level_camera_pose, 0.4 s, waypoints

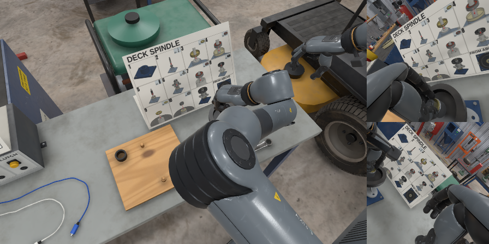R 367 537 515, 0 100 1, -73 -1 69, 44, tips 17 17 123, 26 77 125, 6 77 125, -13 40 67. L 133 634 441, -1 100 0, 85 1 -53, 13, tips 17 -29 124, 24 -58 125, 6 -58 125, -13 -40 63. Base. Camera 822, -1 85 52, 100 1 0
R592634379500600501427499569044t500500500i500500500m500500500r500500500 L533659360499600500585501447013t500500500i500500500m500500500r500500500 B500500500

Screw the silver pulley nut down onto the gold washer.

R591634379500600501427499569043i500499500 L532659359499600499517500401000t501484495i499510496m500506497r500500496
